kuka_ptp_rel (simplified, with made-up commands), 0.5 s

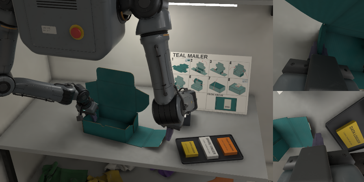R joints -20 14 3 91 -50 -60 55, 261 -266 37, 1 14 -99, -10 -99 -14, 0. L joints -15 20 -40 91 13 -47 28, 315 141 30, 39 -4 -92, -10 -100 0, 13. Torso joints 668. Base. Camera -949 -537 994, 82 28 -50, 31 -95 -3

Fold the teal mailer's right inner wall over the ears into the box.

R: PTP_REL {A1 -1.03, A2 0.98, A3 -1.03, A4 -1.65, A5 3.83, A6 6.15, A7 -3.16}
R: GRIP(0.1)
L: GRIP(0.0)
